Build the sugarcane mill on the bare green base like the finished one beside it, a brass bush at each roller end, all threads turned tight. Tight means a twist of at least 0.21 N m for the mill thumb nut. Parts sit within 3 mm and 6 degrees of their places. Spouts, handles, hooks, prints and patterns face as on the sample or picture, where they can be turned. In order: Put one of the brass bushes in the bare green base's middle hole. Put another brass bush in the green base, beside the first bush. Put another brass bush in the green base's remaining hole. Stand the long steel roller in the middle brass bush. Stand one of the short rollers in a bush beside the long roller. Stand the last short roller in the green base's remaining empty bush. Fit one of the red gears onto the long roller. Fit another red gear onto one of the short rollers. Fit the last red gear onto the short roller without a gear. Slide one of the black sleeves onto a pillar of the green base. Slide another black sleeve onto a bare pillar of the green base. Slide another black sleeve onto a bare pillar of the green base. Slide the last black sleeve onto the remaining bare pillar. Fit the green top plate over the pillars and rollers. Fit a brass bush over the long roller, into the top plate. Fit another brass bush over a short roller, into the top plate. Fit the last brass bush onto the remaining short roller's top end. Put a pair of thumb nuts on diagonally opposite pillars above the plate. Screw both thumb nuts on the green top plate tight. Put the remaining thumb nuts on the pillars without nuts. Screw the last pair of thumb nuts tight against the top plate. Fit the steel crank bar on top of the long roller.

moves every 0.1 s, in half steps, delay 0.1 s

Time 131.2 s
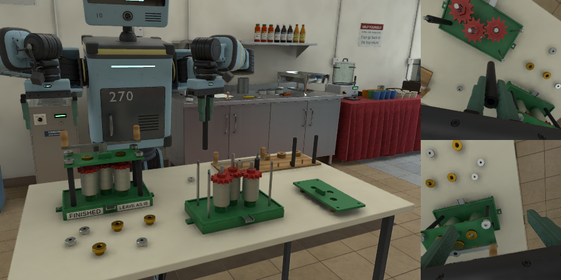C515 R390554483500600500409500459110e320507514 L493554508500600501422500438017e528510577

L479524473
L494526491
L500518500
hold
hold
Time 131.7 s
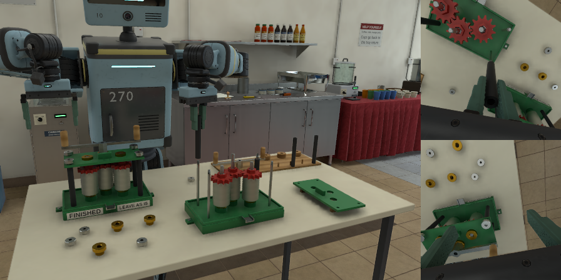C515 R390554483500600500409500459110e320507514 L491559505500600501421500439017e525513574

hold
L502504500
L502510500498500502500
L502514500
L500514500
L500514500
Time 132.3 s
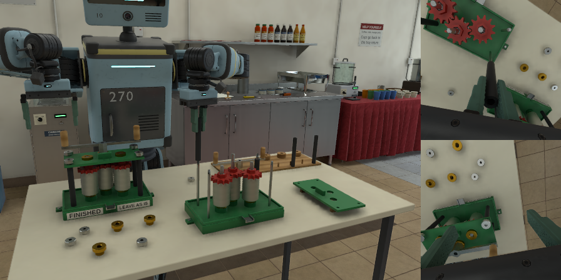C515 R390554483500600500409500459110e320507514 L491561505499600500421499439017e526514574

L500512500
L500512500
L500514500
L500514500
L500510500
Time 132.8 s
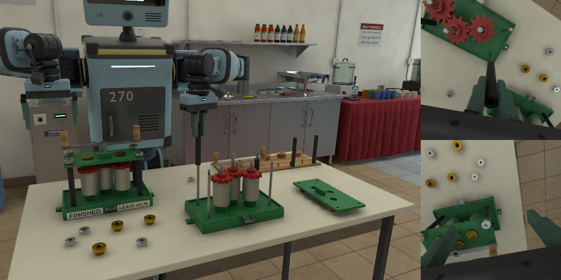C515 R390554483500600500409500459110e320507514 L491565505499600500421499439017e526516574

hold
hold
hold
L500518500
L500538500
L500562500
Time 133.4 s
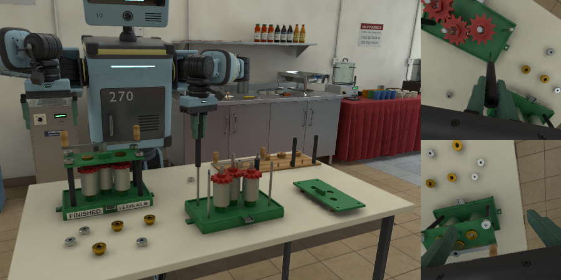C515 R390554483500600500409500459110e320507514 L491568505499600500421499439017e526518574

L500576498
L500584500
L500584500
L500576500
L500566500
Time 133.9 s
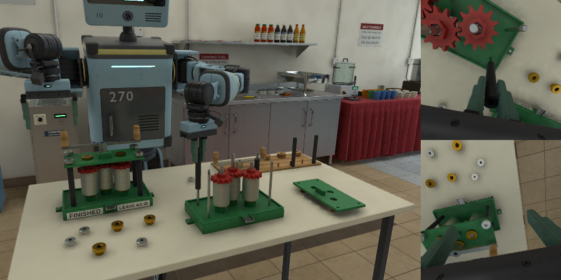C515 R390554483500600500409500459110e320507514 L491590505499600500421499439017e526529574

L500552500
L500538500
L500522500
L500510500
L500504500
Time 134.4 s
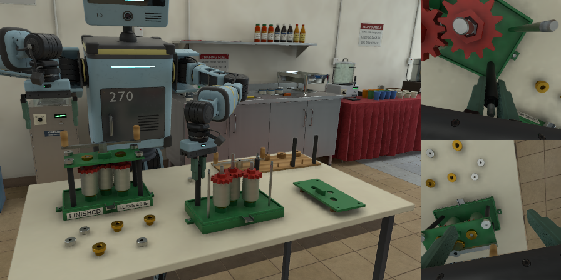C515 R390554483500600500409500459110e320507514 L491601505499600500421499439017e525534574

hold
hold
L500502500500500500512
hold
hold
hold
